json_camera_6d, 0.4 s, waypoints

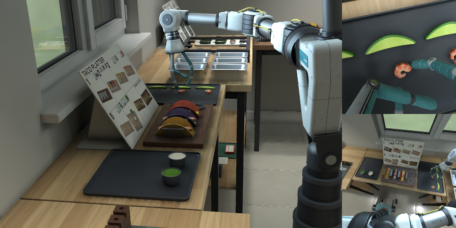R 40 -128 1934, 15 96 23, 61 10 -79, 65, tips 0 53 154, 27 16 199, -29 16 199. Camera 614, -4 -93 -36
{"arm": {"position": [0.040, -0.128, 1.934], "rotation": [0.782, -0.259, 0.568, 0.606, 0.097, -0.790], "gripper": 0.065, "thumb": [0.000, 0.053, 0.154], "index": [0.027, 0.016, 0.199], "middle": [-0.029, 0.016, 0.199]}}

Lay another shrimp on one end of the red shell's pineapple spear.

{"arm": {"position": [0.042, -0.108, 1.941], "rotation": [0.787, -0.253, 0.562, 0.598, 0.090, -0.796], "gripper": 0.066, "thumb": [0.000, 0.053, 0.154], "index": [0.027, 0.016, 0.199], "middle": [-0.029, 0.016, 0.200]}}
